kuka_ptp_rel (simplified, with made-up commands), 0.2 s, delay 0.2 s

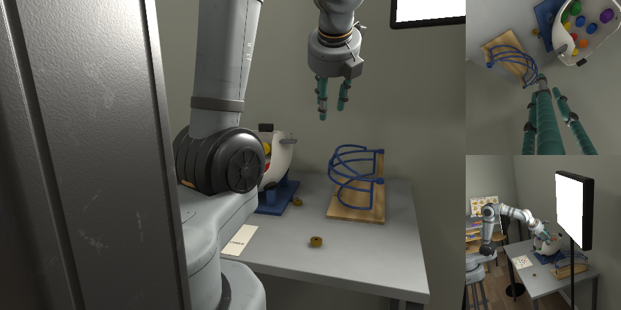R joints 2 25 5 106 22 50 104, 658 -94 293, 61 13 -78, -26 96 -4, 42. Torso joints 672. Base. Camera -196 -208 437, 88 38 -29, 38 -92 -7

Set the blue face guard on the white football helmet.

PTP_REL {A1 -1.77, A2 -1.01, A3 3.85, A4 -3.10, A5 -3.88, A6 -4.09, A7 -0.68}
